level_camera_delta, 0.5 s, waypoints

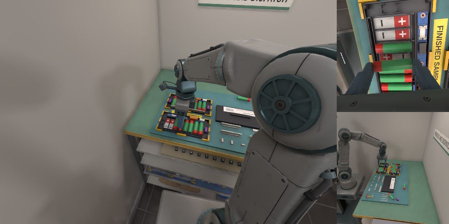R 58 455 400, -2 100 -9, 26 9 96, 64. Base. Camera 516, 0 72 70, 100 0 0

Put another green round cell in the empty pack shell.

R500509501500500500491
